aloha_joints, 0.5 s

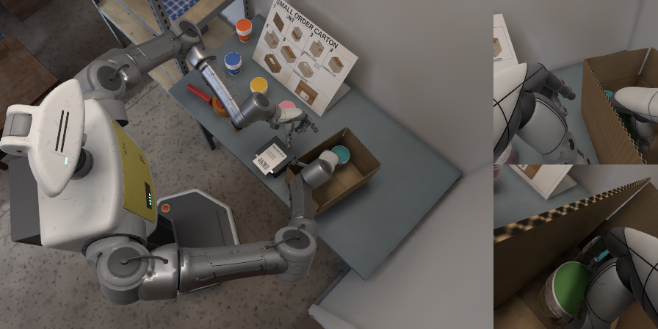R joints 69 22 -110 72 38 -25 69, 680 22 79, -5 -5 -100, 79 61 -7, 52, tips 11 5 134, 17 97 136, 7 49 68, -11 47 60. L joints 38 49 -72 111 5 -55 123, 624 116 200, 17 -52 -84, -94 -34 2, 68, tips 10 4 135, 20 -108 136, 5 -53 105, -12 -52 107. Torso joints 902. Base. Camera 389 -329 1374, 1 32 -95, 96 -25 -7
[0.671, 0.850, -1.261, 1.937, 0.082, -0.962, 2.142, 0.66, 0.010, 0.004, 0.135, 0.020, -0.108, 0.136, 0.005, -0.053, 0.105, -0.012, -0.052, 0.107, 1.211, 0.380, -1.919, 1.248, 0.658, -0.440, 1.206, 0.50, 0.011, 0.005, 0.134, 0.017, 0.097, 0.136, 0.007, 0.049, 0.068, -0.011, 0.047, 0.060, 0.902, 0.000, 0.000, 0.000]

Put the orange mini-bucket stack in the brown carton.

[0.667, 0.857, -1.259, 1.939, 0.082, -0.957, 2.141, 0.70, 0.009, 0.007, 0.133, 0.017, -0.111, 0.135, 0.007, -0.047, 0.081, -0.011, -0.044, 0.071, 1.214, 0.381, -1.919, 1.252, 0.659, -0.443, 1.207, 0.50, 0.011, 0.005, 0.134, 0.017, 0.097, 0.136, 0.007, 0.049, 0.068, -0.011, 0.046, 0.061, 0.902, 0.000, 0.000, 0.000]
